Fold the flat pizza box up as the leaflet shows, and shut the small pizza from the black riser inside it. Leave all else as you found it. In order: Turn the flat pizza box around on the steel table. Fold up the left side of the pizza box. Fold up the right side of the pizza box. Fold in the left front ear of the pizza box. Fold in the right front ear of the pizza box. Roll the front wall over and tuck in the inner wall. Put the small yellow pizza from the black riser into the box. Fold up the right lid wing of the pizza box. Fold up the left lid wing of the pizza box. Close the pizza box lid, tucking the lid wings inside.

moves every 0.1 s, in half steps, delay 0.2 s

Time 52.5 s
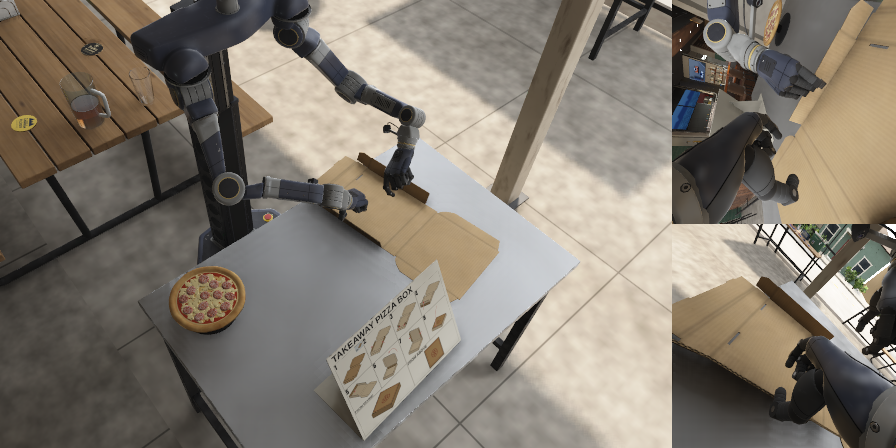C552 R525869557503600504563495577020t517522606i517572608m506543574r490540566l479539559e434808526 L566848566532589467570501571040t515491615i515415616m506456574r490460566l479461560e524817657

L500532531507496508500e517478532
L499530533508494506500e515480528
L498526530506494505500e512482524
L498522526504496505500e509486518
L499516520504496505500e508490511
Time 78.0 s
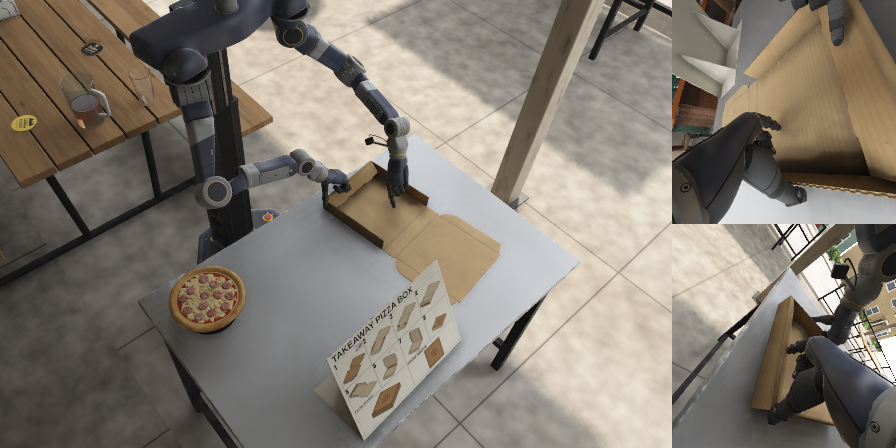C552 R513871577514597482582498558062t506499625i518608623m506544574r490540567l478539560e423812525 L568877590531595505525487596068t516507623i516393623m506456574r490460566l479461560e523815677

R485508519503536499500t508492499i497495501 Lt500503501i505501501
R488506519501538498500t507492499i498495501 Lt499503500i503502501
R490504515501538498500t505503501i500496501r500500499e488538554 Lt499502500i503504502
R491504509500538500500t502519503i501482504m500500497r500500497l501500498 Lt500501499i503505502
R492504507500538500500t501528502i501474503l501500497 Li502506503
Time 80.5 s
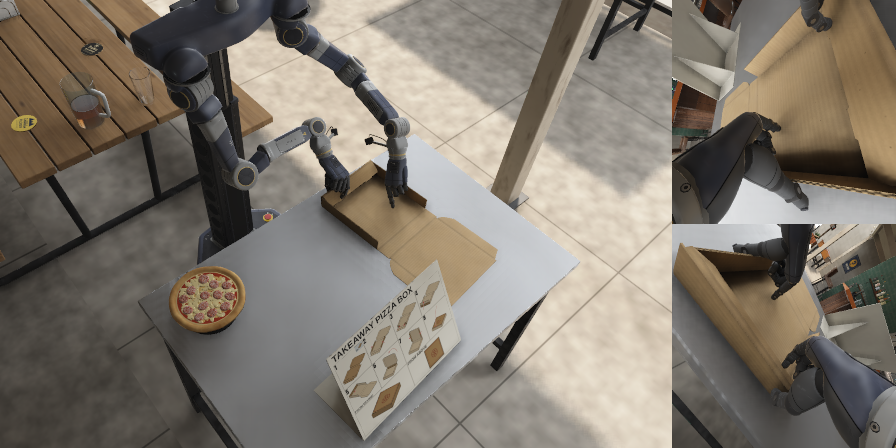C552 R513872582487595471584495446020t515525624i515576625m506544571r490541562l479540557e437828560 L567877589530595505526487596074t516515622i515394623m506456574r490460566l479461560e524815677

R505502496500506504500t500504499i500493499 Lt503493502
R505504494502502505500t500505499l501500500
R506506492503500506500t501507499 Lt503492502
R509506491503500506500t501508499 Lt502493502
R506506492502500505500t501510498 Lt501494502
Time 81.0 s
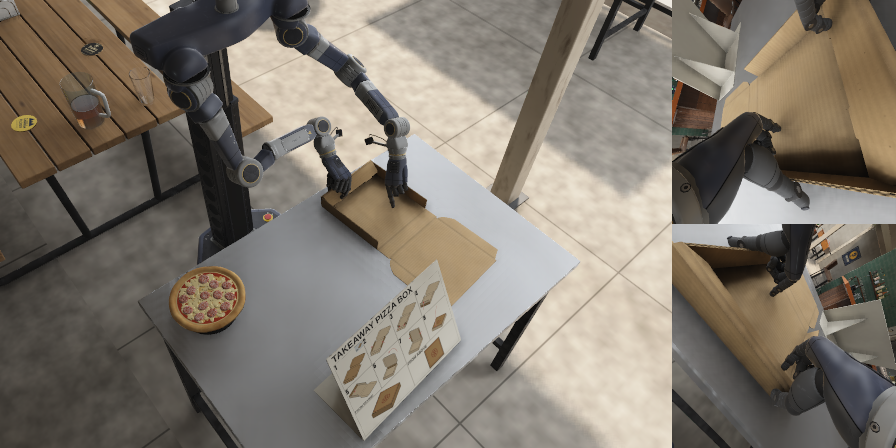C552 R514873582483594471582497442019t515524624i515572625m506544570r490541562l479540556e441826561 L568877590530595505526487596073t517514622i515395624m506456574r490460566l479461560e524815677

R502506496t502512498i501496500m500500499 Lt498496501
R499506497t502513497i501495499 Li503511503
R496506498t502513497i501492499r500500499l500500499 Lt501499500
R496506500t502514497i501491498m500500499 Lt499500500
R495508502t502514497i501490498 Lt502500500i503507502
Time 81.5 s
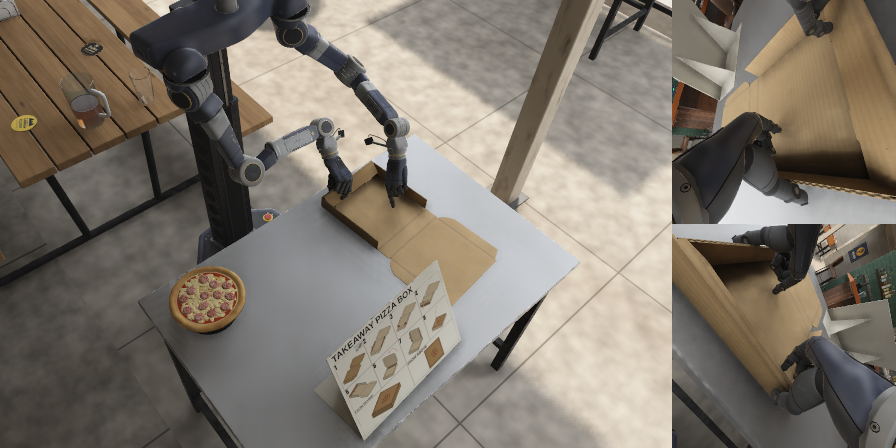C552 R514873582479594472582501442018t515525624i515571625m506544569r490541562l479540556e442826561 L567877589530595504526488596068t516510623i515397625m506456574r490460566l479461560e523815677

R497512501t502515497i501488498m500500499r500500499 Lt499500501
R498516499t502515496i502486497m500500499l500500499 Lt502500500i503505501
R498516499t502516496i502486497
R498516499t502518495i502487497m500500499r500501499 Lt506499500i504503501
Rt502519494i501488497 Lt503500500i504502500
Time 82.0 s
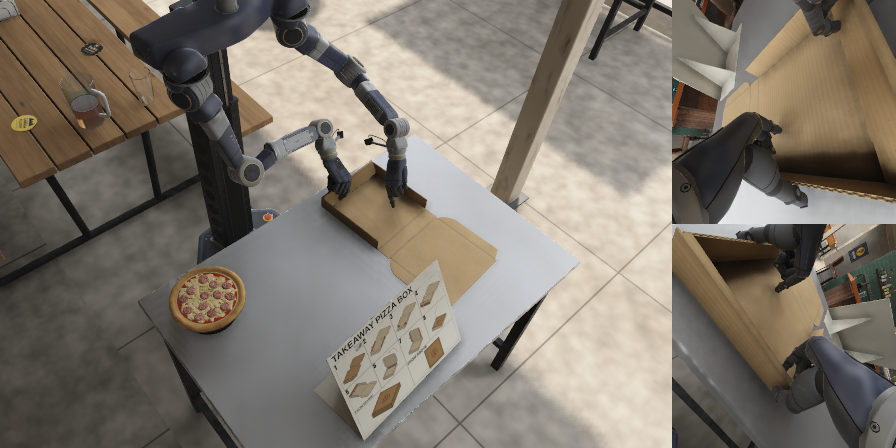C552 R513875582479594472582501442011t515529623i516566624m506544568r490541561l478540555e442826562 L567877589530595504526488596070t516512623i515399625m506456574r490460566l479461560e523815676

R501506498t502520494i501489497m500500499r500501499l501500499 Lt501500500i504500500
R501504498t503521493i501489497r500500499 Lt501500501i504500500
Rt503522493m500500499l500501499 Li504499499
Rt504522492i502488496r500500499 Lt502500500i503498499
Rt504523491i502487495m500501499l500501499 Lt500498500i503498499
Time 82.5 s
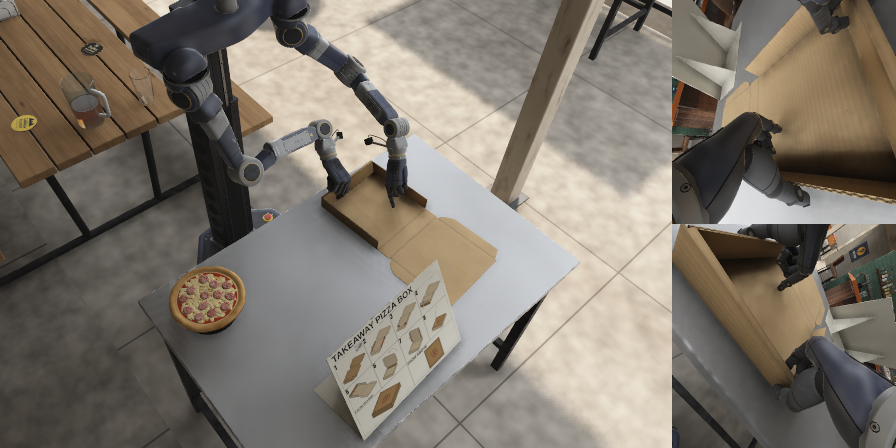C552 R513876583479594472582501442005t515532623i516561623m506544566r490542559l479540554e441826562 L567877589530595504526488596072t518513623i515397624m506456574r490460566l479461560e523815677

Rt504523491i502486495r500501499 Li503498499
Rt504524490i502486494 Lt499498500
Ri502485494m500500499r499501499l500500499 Lt500499500i503497499
Rt505525490i503485494
Rt505525489i503484493r500500499 Lt499501501i504497499
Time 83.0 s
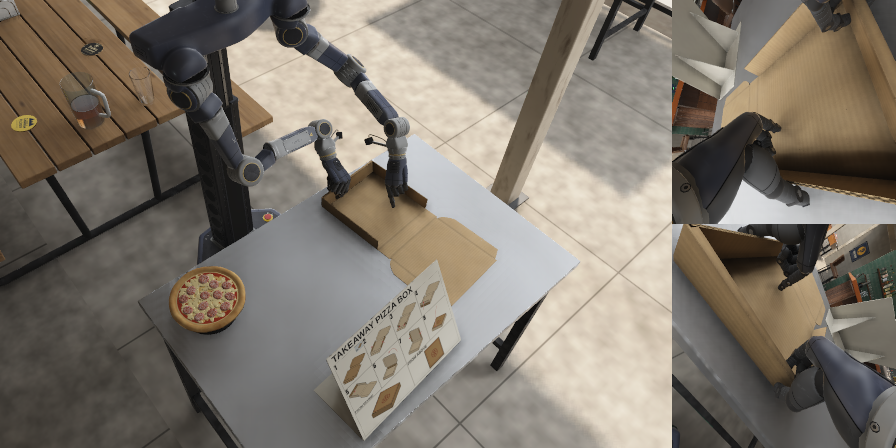C552 R513876583479594472582501442003t515534622i516559623m506545565r490543558l478541553e441827562 L568877590530595505525487596071t518512623i515395624m506456574r490460566l479461560e523815677

Rt506526489i503483493m500500499r500500499 Li504496499
Rt506527488i503482492 Li504496498
Ri503482492r500500499l500501499 Lt498499500
R505502496
Li505497499
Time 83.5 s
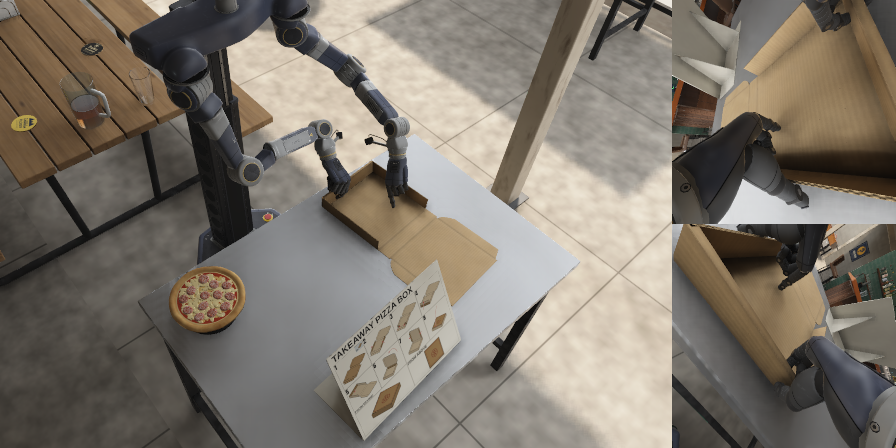C552 R513876583479594472581501442002t515535622i518559623m506545563r490543557l478541552e441827562 L568877590530595505525487596074t516513623i515393623m506456574r490460566l479461560e523815677

hold
R504500497499500497500
R503494499499504497500 Li505496498
R504488502501506498500 Lt501500500
R503484504501506498500t506529487i503477491r500501499
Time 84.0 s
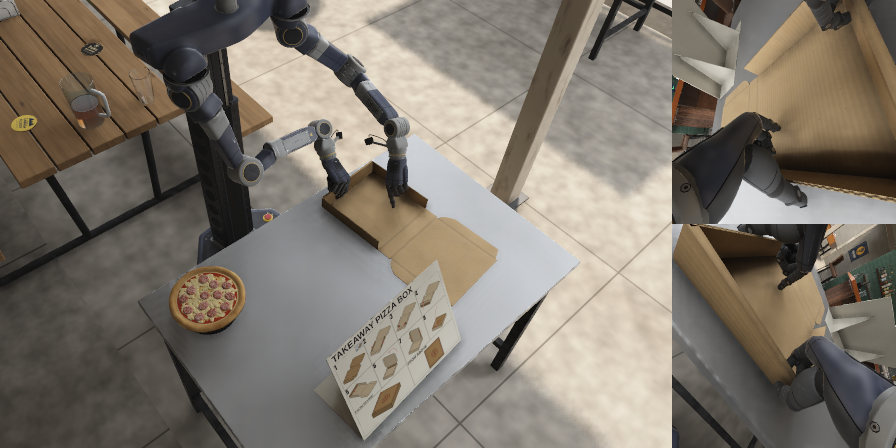C552 R512876583479594472581501441001t515536622i517559623m506545563r490543556l478542551e441827562 L568877590530595505525487596072t514512623i515393623m506456574r490460566l479461560e523815677

R503484504 Li505495498
Rt506527488
Rt501513495i499487495
Rt498500499i498499499r500499500
Rt498499499i499501499 Li505494497
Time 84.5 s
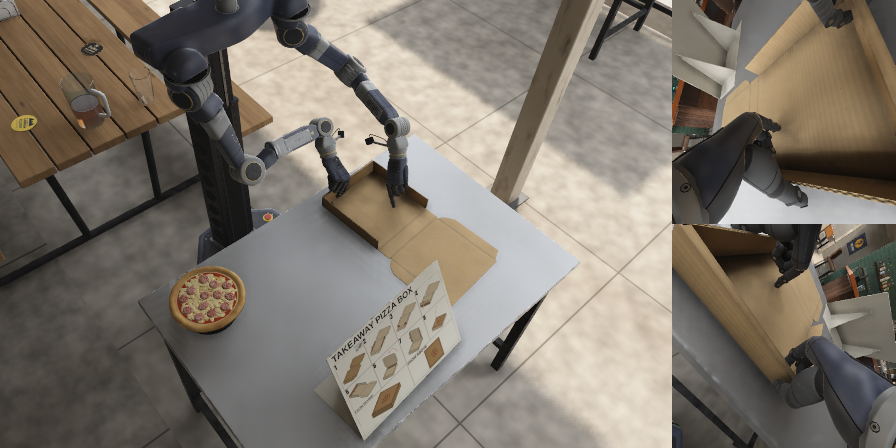C552 R512875583477594473579501438000t517538623i520560625m506545563r490543556l478542551e442826563 L568877590530595504525487596072t515512623i515393623m506456574r490460566l479461560e523815677

R503492499501500498500i499500499
R500496500
Rt499499501i497501500m500499511r500498510l501497509
Rt500506499i499494498m500499510r500498509l501497508
Rt501514497i501485496m500499505r500499504l501498504
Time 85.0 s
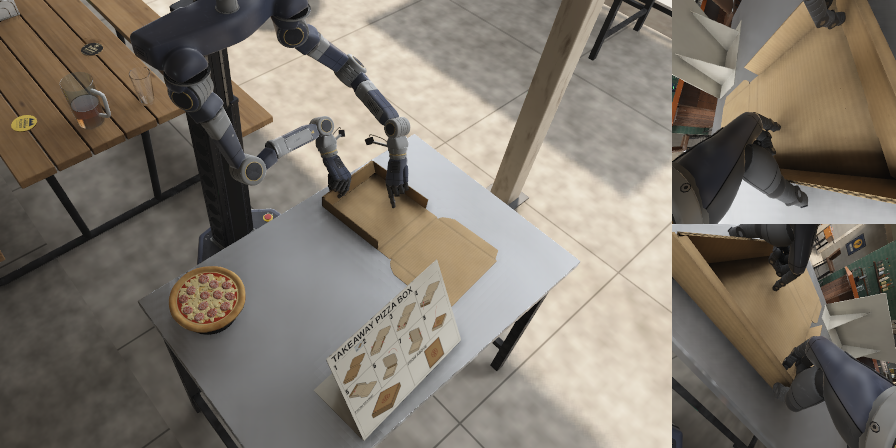C552 R513874584478594473579500438007t515533623i517566625m506545563r490542556l478542551e443826563 L568878590530595505525487596073t515512623i515392623m506456574r490460566l479461560e523815677

R496502498500500500500t502521493i503478493m500500497r500500497l501501498 Li504495498
Rt502518493m500500497r500500497
R499504497t501515495i502486496m500500497r500500497l501501498
R501510498t501509497i501493498m500500497r500500497l500500498e506496497
R501514498t500505499i500498499l500500498
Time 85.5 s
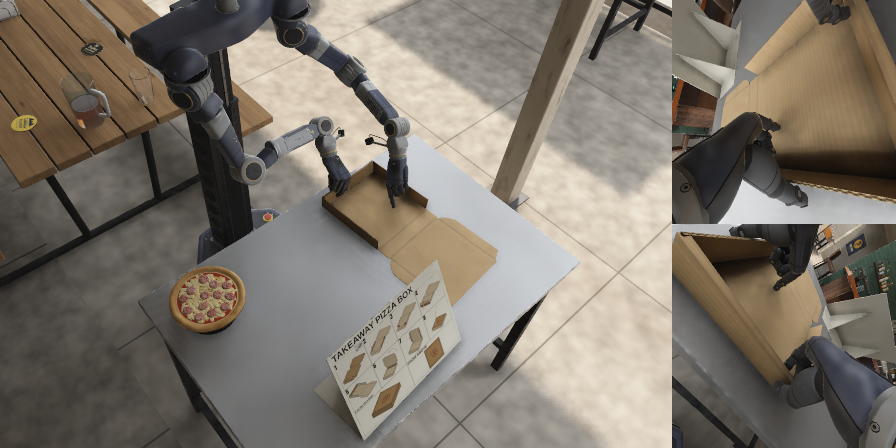C552 R513874584478594473579500438000t515537623i516560624m506543569r490541561l479540555e442826563 L568878590530595505525487596073t515512623i515392623m506456574r490460566l479461560e523815677

R499516497t501503500i500501500m500500497r500501497l500500498
R498514499t501501500i500502501m500501498r500501499l500501498
Rt500501500i500501501m500501500l500501500
Rt500501500m500500503r499500502l500500502
Rt500502499i500496499m500500505r499500503l500499503
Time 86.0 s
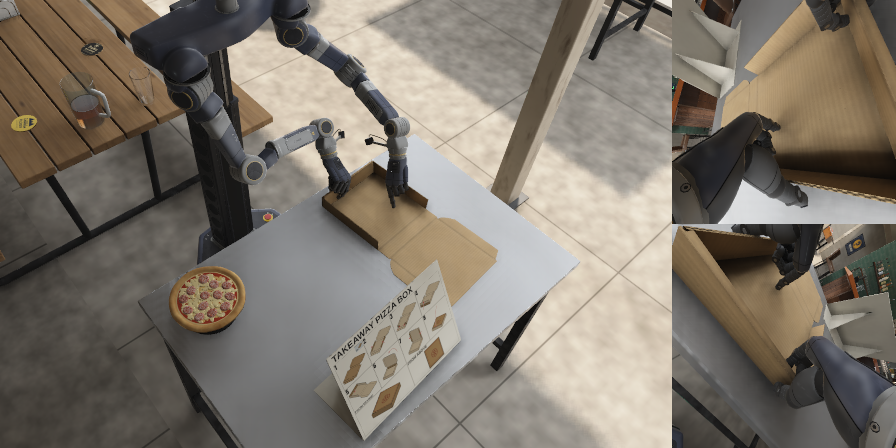C552 R513876584479594473579500438004t514535624i516564625m506544564r490541558l479541552e443826563 L568878590530595505525487596073t515512623i515392623m506456574r490460566l479461560e523815677

Rt501507498i501491498m500500504l500499502 Li505496498
Rt501513495i502485495m500500502r500501500l500500499
Rt503523490i505475490m500501501r500501498
Rt504529486i506471486m500501500l501501498
Rt504529486i504475488m500500499r500501497l501501498
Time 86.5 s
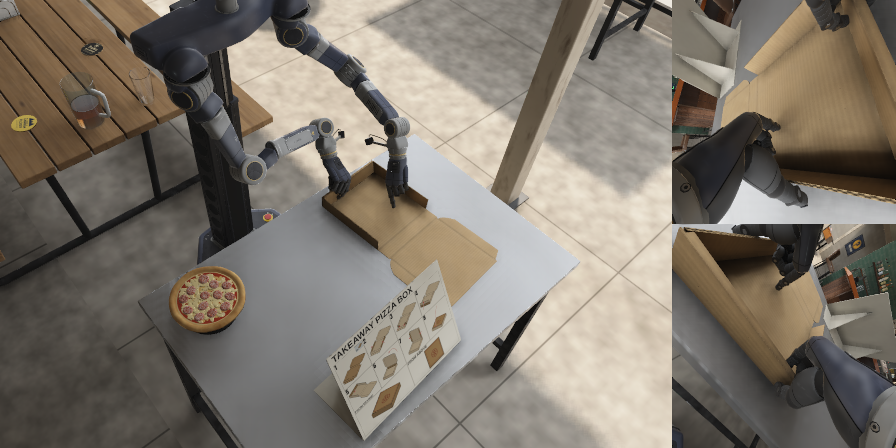C552 R513876584479594473579500438002t514536623i516563625m506544565r490542560l478540554e443826563 L568878590530595505525487596073t515512623i515392623m506456574r490460566l479461560e523815677

R496504500t503529486m500500499
Rt503530486i504478490r500501498l500501498
Rm500499499
Rt504529486
hold
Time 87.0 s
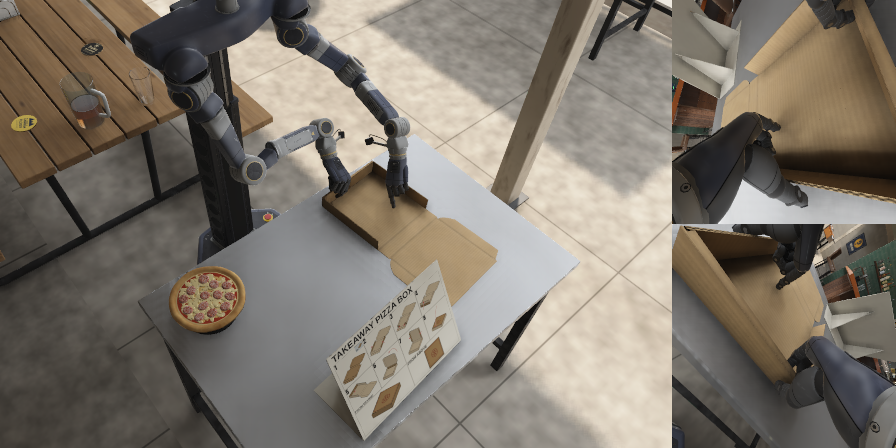C552 R513876584478594473579501438000t514538623i517558623m506546564r490543557l478542551e443826563 L568878590530595505525487596073t515512623i515392623m506456574r490460566l479461560e523815677

hold
hold
hold
hold
hold
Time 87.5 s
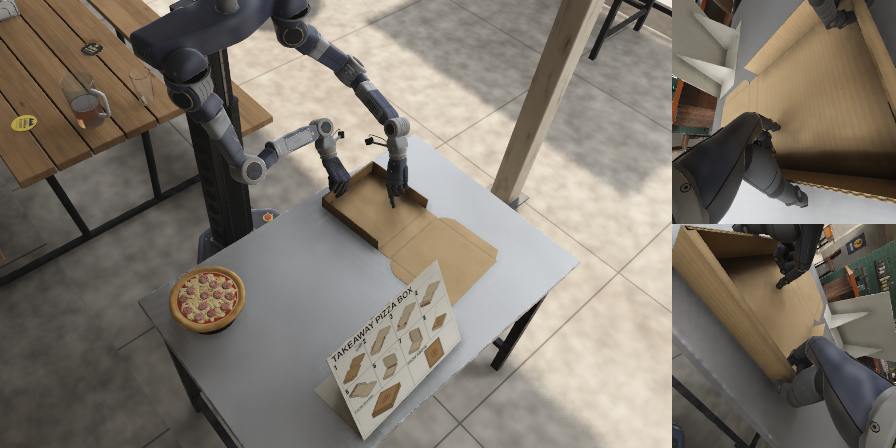C552 R513876584478594473579500438000t515539623i518558624m506546563r490543556l478542551e443826563 L568878590530595505525487596073t515512623i515392623m506456574r490460566l479461560e523815677

hold
hold
hold
Li506495498
hold
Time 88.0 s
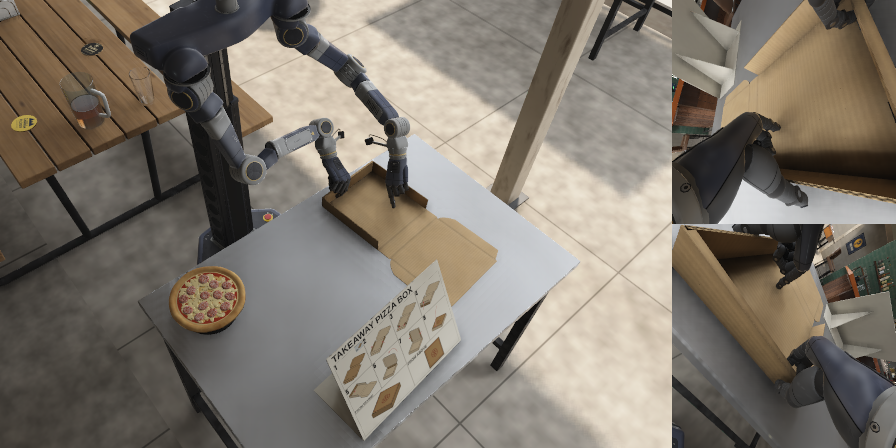C552 R513876584478594473579500438000t515539623i518558624m506546563r490543556l478542551e443826563 L568878590530595505525487596073t515512623i515392623m506456574r490460566l479461560e523815677

hold
hold
hold
hold
Li505496498
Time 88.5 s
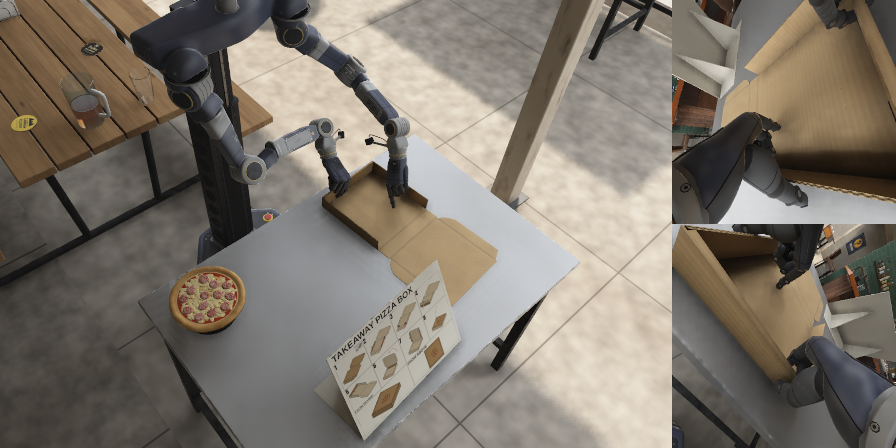C552 R513876584478594473579500438000t515539623i518558624m506546563r490543556l478542551e443826563 L568878590530595505525487596073t515512623i515392623m506456574r490460566l479461560e523815677

hold
hold
hold
hold
hold
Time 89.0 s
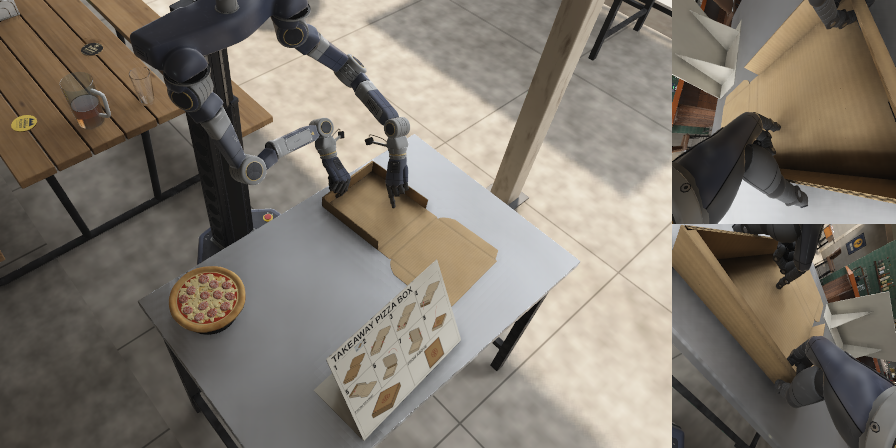C552 R513876584478594473579500438000t515539623i518558624m506546563r490543556l478542551e443826563 L568878590530595505525487596073t515512623i515392623m506456574r490460566l479461560e523815677

hold
hold
Rt504528485i502479490r500500499
hold
hold
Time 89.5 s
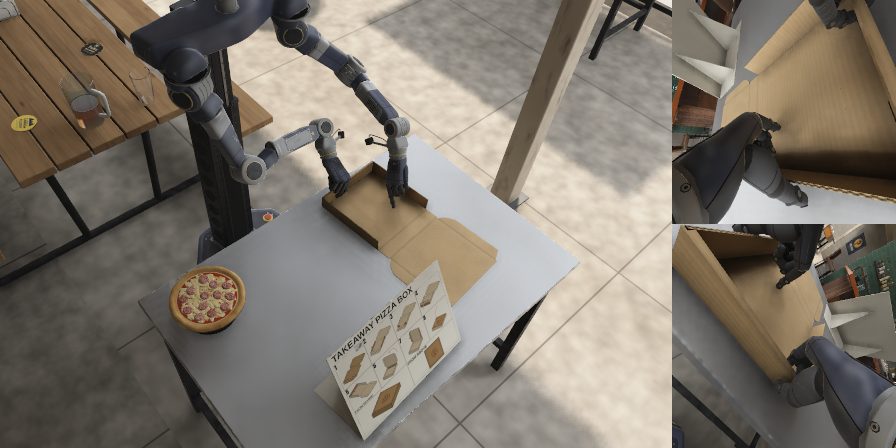C552 R513876584478594473579500438000t515539623i518558624m506546563r490543556l478542551e443826563 L568878590530595505525487596073t515512623i515392623m506456574r490460566l479461560e523815677

hold
hold
hold
hold
hold
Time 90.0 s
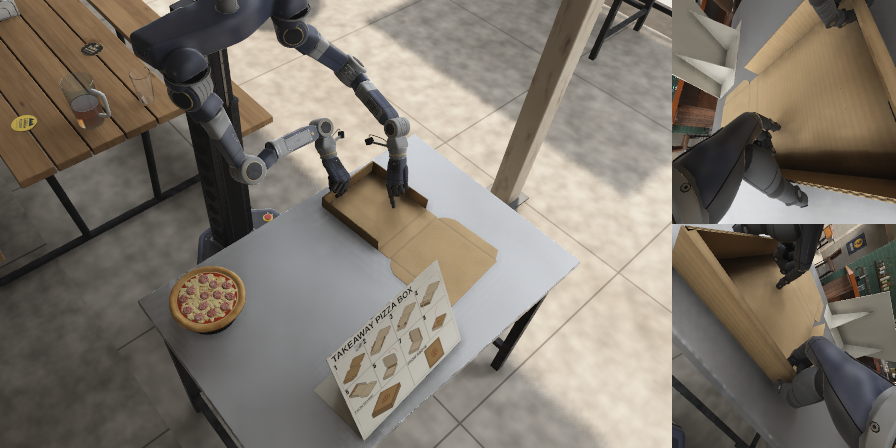C552 R513876584478594473579501438000t515539622i517558623m506546563r490543556l478542551e443826563 L568878590530595505525487596073t515512623i515392623m506456574r490460566l479461560e523815677

hold
Li504496498
hold
hold
hold
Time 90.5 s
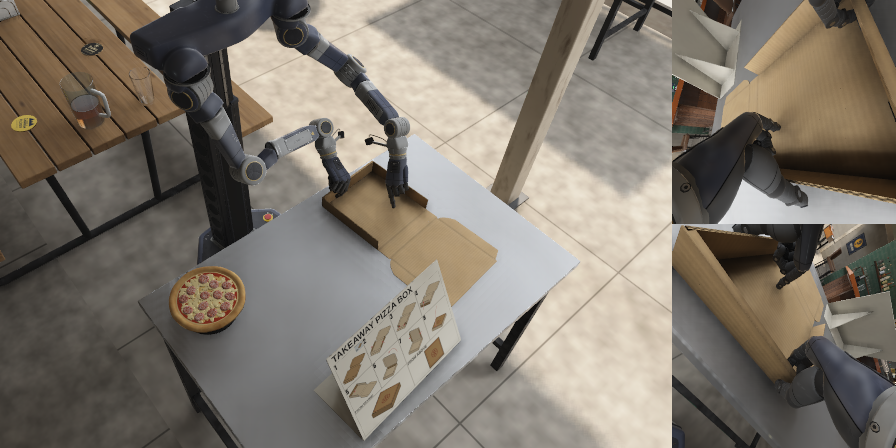C552 R513876584478594473579501438000t515539622i517558623m506546563r490543556l478542551e443826563 L568878590530595505525487596073t515512623i515392623m506456574r490460566l479461560e523815677

hold
hold
hold
hold
hold
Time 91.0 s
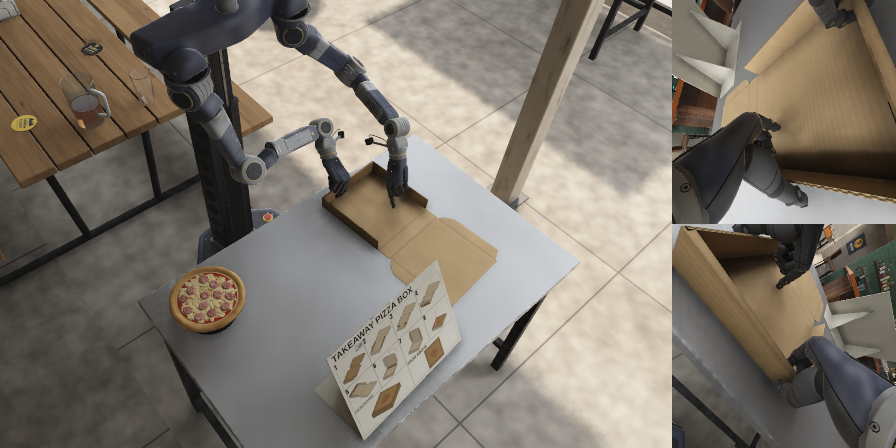C552 R513876584478594473579501438000t515539622i517558623m506546563r490543556l478542551e443826563 L568878590530595505525487596073t515512623i515392623m506456574r490460566l479461560e523815677

hold
hold
hold
L498504495507510499500
L504496488507522499500
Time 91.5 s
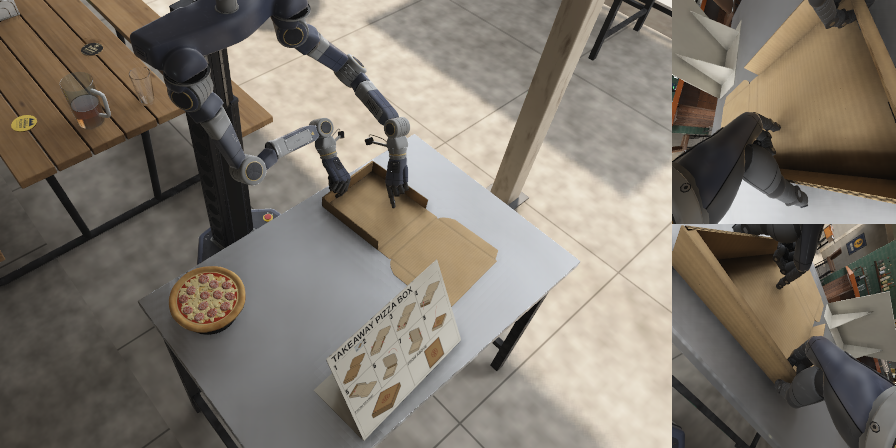C552 R513876584478594473579501438000t515539622i517558623m506546563r490543556l478542551e443826563 L568878590530595505525487596073t515512623i515392623m506456574r490460566l479461560e523815677

L507490483507526499500
L506480485504524500500t500498501i503497498
L504460493502514501500i502498498
L499444502499504502500t500496501i497504501
L495436504t500493502i496505501e516476513
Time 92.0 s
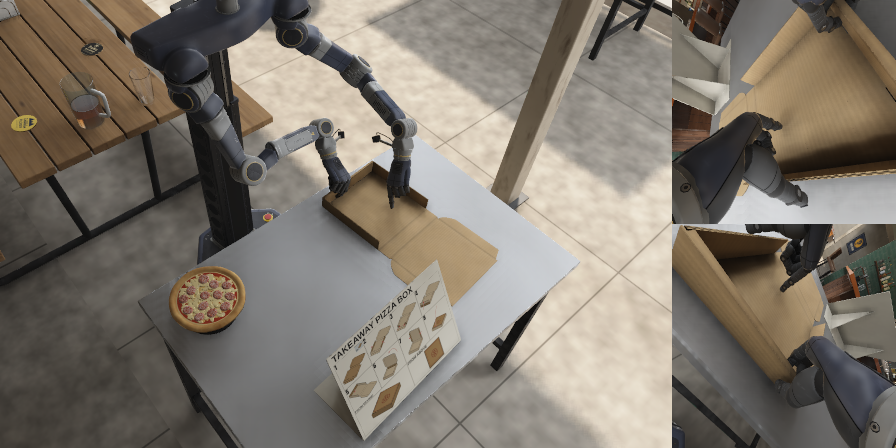C552 R513876584478594474579501438000t515539622i517558623m506545563r490543556l478542551e443826563 L570874587531595502542484589072t515511623i519393623m506456574r490460566l479461560e528812673

L495438506500498504500t500484503i496511503m500500498r500499498l500500498
L481460515498492508500t500497500i498503500m500500501r499500500l500500499
L467482524497484510500t500491501i499507501m500500499r500500499l500500499
L460494529496480512500t500504499i500496499m500500501r500500501l500500501
L461494532496480512500t500499499i500496498
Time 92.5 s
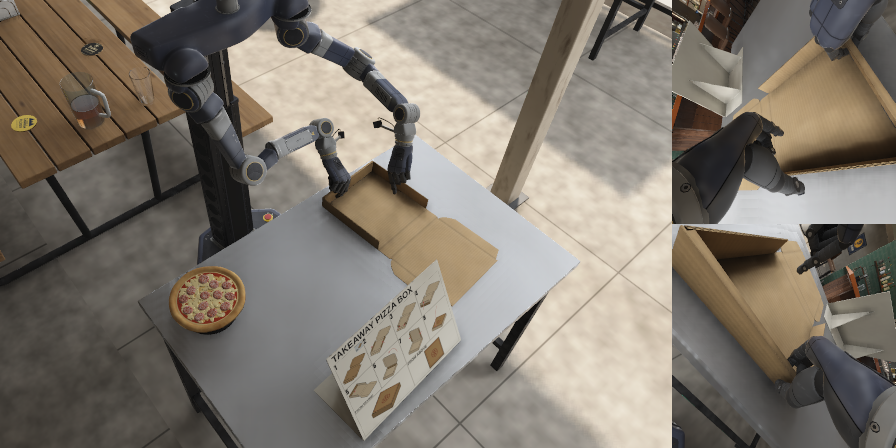C552 R513876584478594474579501438000t515539622i517558623m506546563r490543556l478542551e443826563 L567861589527596502539488591055t515500625i515405627m506457574r490460565l479461559e530808677

L461494532498480512500
Rt504529485i503480491 L460494529498480512500i500502498e467516533
L460494529496480512500t500498500i500503499e466516532
L463496528496478512500t500491501i500502501m500500499r500500499l501500499
L463506519499476511500t500497500i500497499m500500501r500500501l501500500
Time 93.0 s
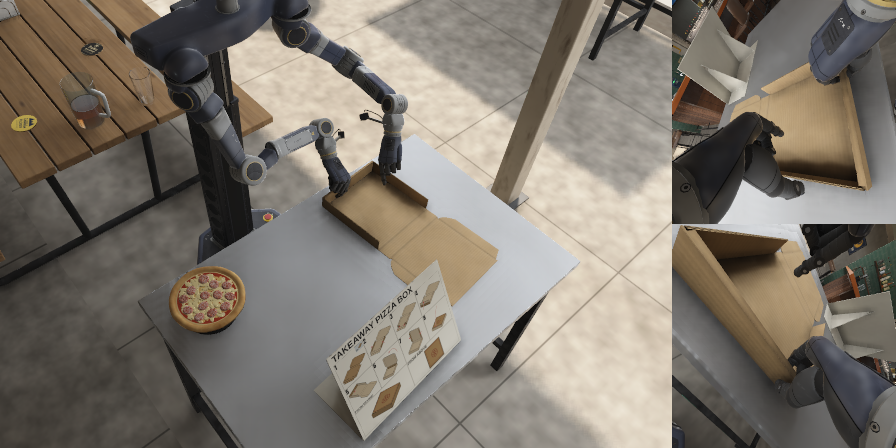C552 R513876584478594474579501438000t515539622i516558623m506546563r490543556l478542551e443826563 L556859598515599502522494597053t515500624i515407627m506456574r490460566l478461559e521813687

L465516511502474510500t500497497i500505495m500500501
L468520506502474510500t500499494i500506493m500500501r500500501
L466520505502472510500t499497492i500510486
L466520505502472510500i500504492
L469520507503474508500t500495491i500504493
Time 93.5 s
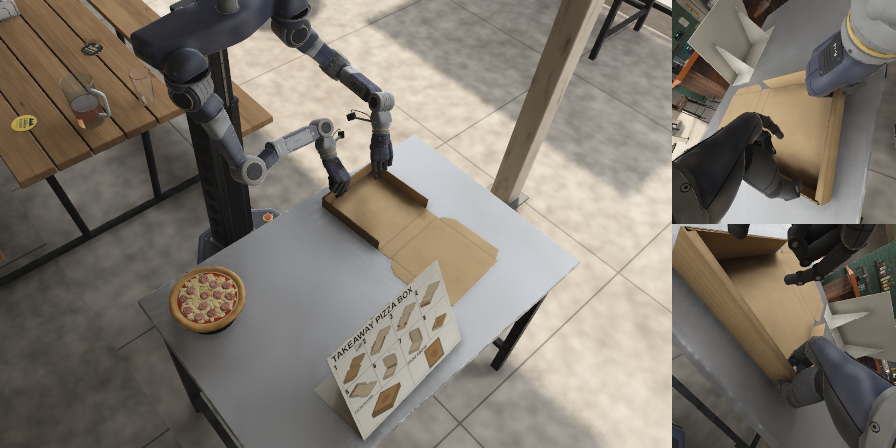C552 R513876584479594474579501438000t515539622i516558624m506546563r490543556l478542551e443826563 L547863602505600504498496600043t516493621i515414621m506457575r490460566l479461559e510820692

L481520506502484505500t501494491i501504493
L491518504t501494492
L495518504t500495495i500504496
L496516503t500496500i500504500m500500499r500500499l500500499
R498504499 L497520501t500490498i501509498m500500497r500500497l500500498
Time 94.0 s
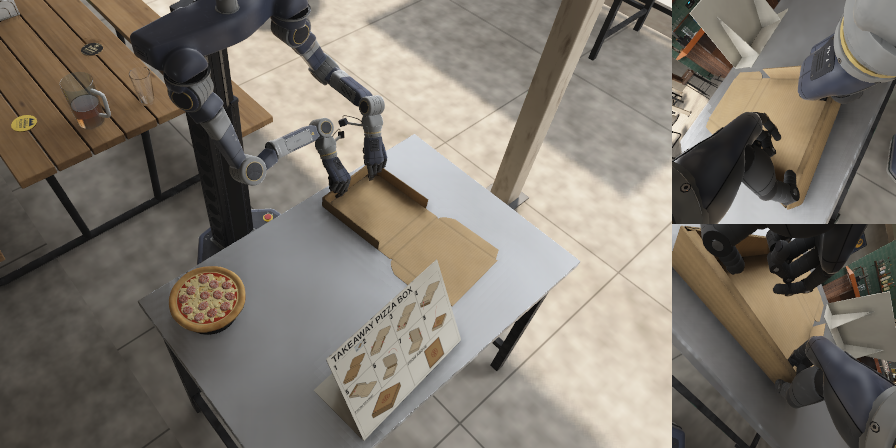C552 R513876584479594474579501438000t515539622i516558624m506546563r490543556l478542551e443826563 L542868604498600505483495598031t516485609i516422608m506457575r490460566l479461559e500825692

R498504499498502499500 L497524501t500498499i500502499m500500499r500500499l499500500
L497524501t501501499i500498500m500500501r500500501l500500501e499500502
L497526501t501504500i499495501
L499532502m500500501
L496536503t502503501
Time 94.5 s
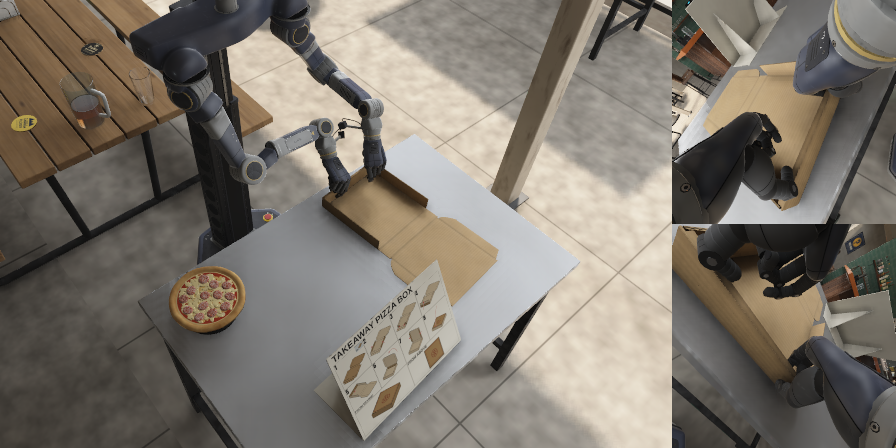C552 R513876584479594473578500438000t514540622i516558624m506546563r490543556l478542551e443826563 L542871604499600505483495598025t515481606i516425607m506457574r490460566l478461559e499825692

R501504498 L496536503t502504501
L496536503
hold
Rt503521490i503483493 L498536504t503505502
R501502498t501508497i501494498m500499500
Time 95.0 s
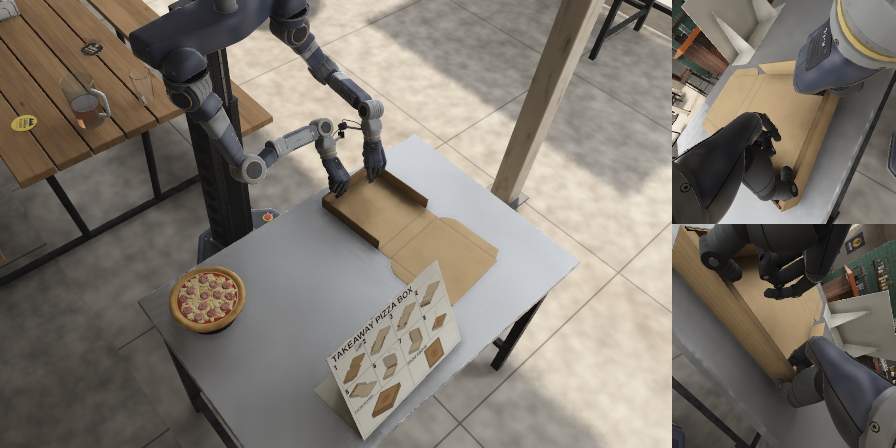C552 R513877584479594473578500438000t514540622i516559624m506546563r490543556l478542551e443825563 L542872604499600507483493598026t515481605i516424607m506456574r490460566l479461560e500825691

R501500498t500499500i500501500m500501500 Lt503506502
Rt500498500i499502500m500501500 L497536505
R502500496t500497500i499502500
Lt504505502
Rm500499500 L496536507
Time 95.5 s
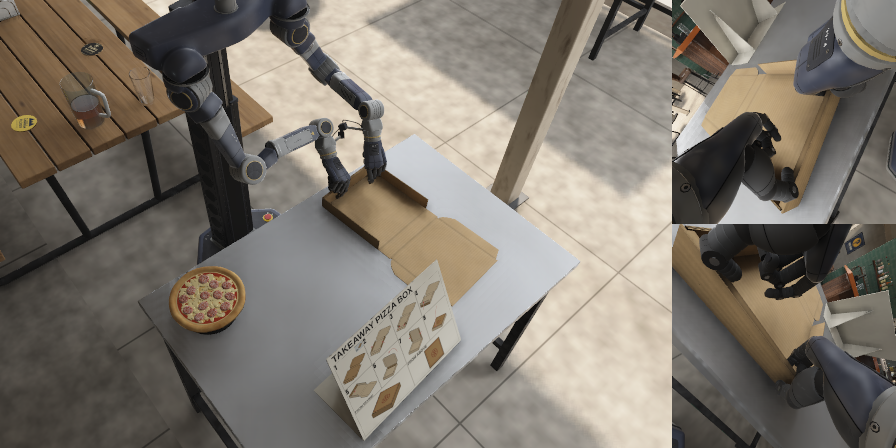C552 R513877584479594473578500438001t514538622i517561624m506546563r490543556l478542551e443826563 L542872603499600507483493598027t515482606i516424607m506456574r490460566l479461560e501825691

Ri500498500 Lt504505502
Ri500497500
hold
hold
hold
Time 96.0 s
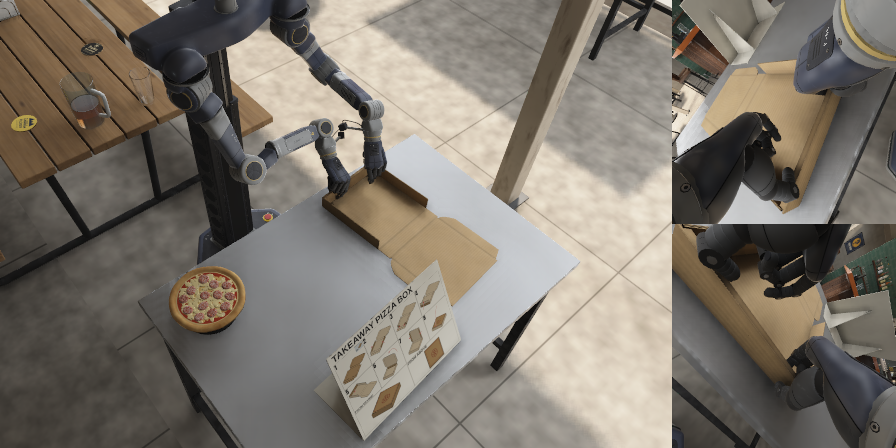C552 R513877584479594473578500438002t514536622i516560625m507545563r490543556l478542551e443826563 L542872603499600507483493598028t516483606i516424607m506456574r490460566l479461560e501825691

Rt500501499
Ri501499499
R504500502i501498499
Rt500502500
hold
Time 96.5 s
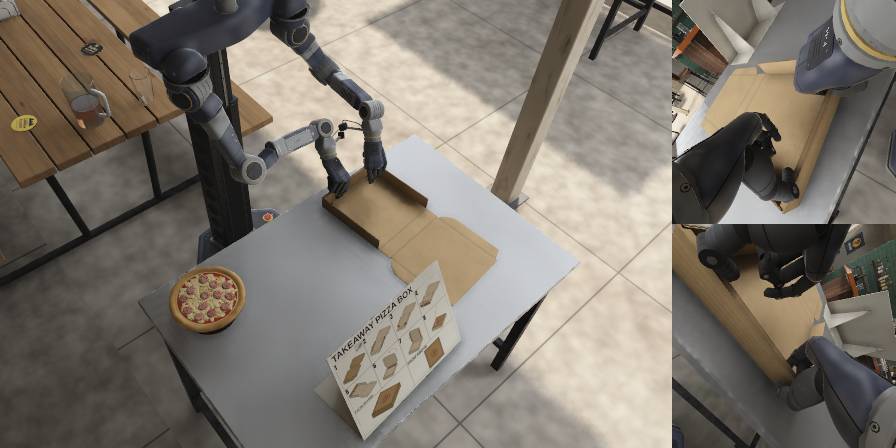C552 R513877584479594473578500438002t514536622i516560624m507545563r490543556l478542551e443826563 L542872603499600507483493598028t516483606i516424607m506456574r490460566l479461560e501825691

Rt500503499
Rt501504499
Rt501502498i500500499 L495530506
R502498501 L495516506
Rt501495500i499505500m500501503r500499504l500498503 L496500507
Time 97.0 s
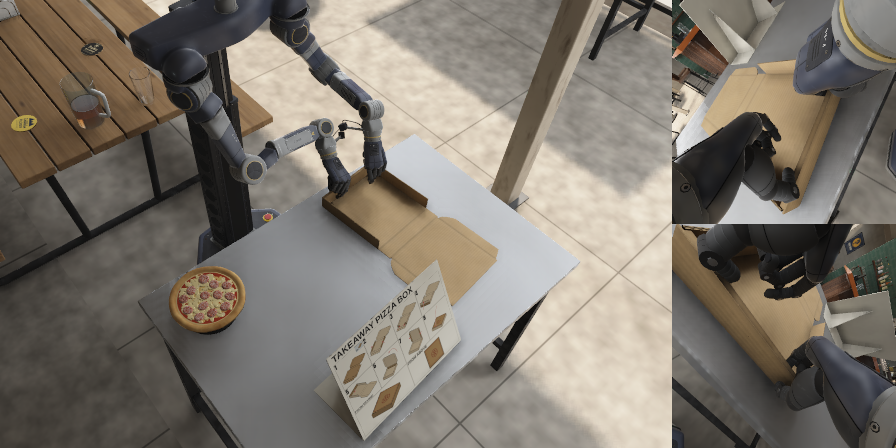C552 R513877584479594473578500438001t514536622i517559624m506545563r490543556l478542551e444825563 L542872603499600508483492598028t516483606i516424607m506456574r490460566l479461560e501825691

R500496500t501493502i498506502m500500505l500499503 L496486507
Rt501492503i498506502m500497506r500498507l501498506 L495480504t502502500
Ri499503501m500498506l500500504 Lt499498499
Ri500501500m500500504r500500504l500500503 Lt497496499
Ri500501500m500501504r500500502l500500502
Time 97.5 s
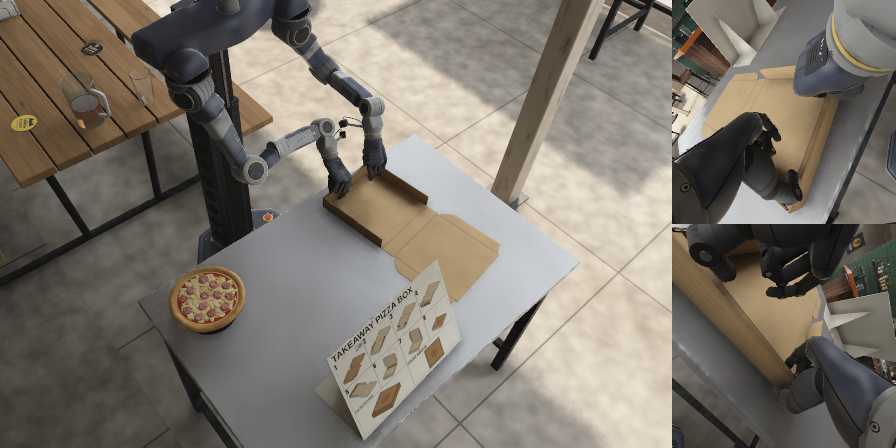C552 R514876584479594473578500438012t515528624i515566625m507544568r490541561l478540555e444826563 L542869604498600506483494598032t519487608i516424607m506456574r490460566l479461560e500825692

Rr500500502 Lt498498499
Rm499500504
R498502499m499500504r500500502l500500501
Rm499501505r500499501 L499500497
Rm500501505
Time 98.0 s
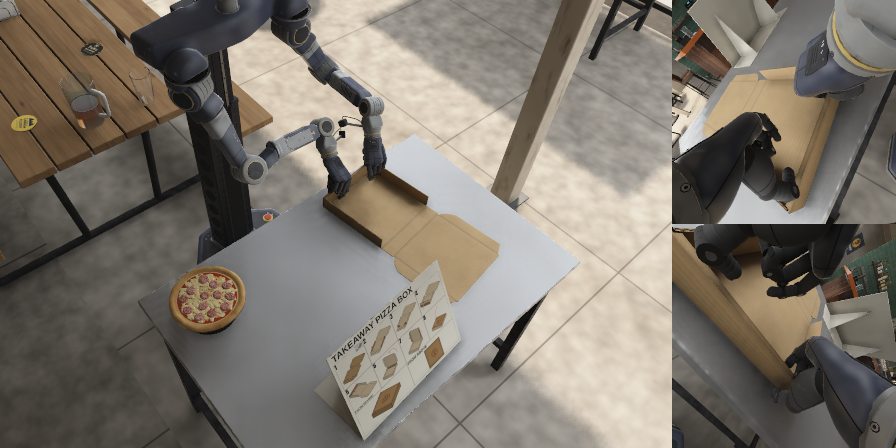C552 R513876584479594473578500438014t515526624i515567625m506543571r490541565l478540558e444825563 L542869604498600505483495598028t516483606i516424607m506456574r490460566l479461560e499825692

Rm500501506l501499501
hold
Rm500502505
R497498496t500497500i500502500 L498496499
R497466496m500503505 L496476498
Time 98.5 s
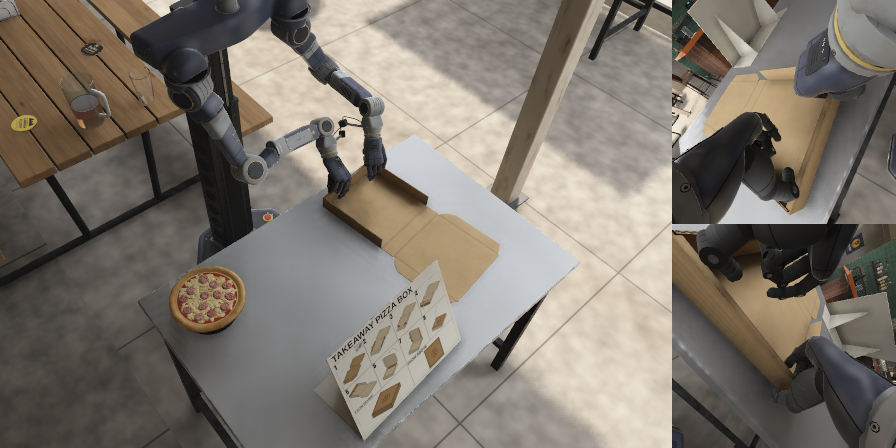C552 R513875584479594473578500438013t515526624i515568625m506542574r490540566l479539560e444825563 L542869604499600505483495598028t516483606i516424607m506456574r490460566l479461560e500825692

R496428495502500501500t500496500i500504500 L496454498
R495408497t500497500m500500499 L497442501
R494412499m500498497 L495446502
R494446499 L496466500
Rm500499498
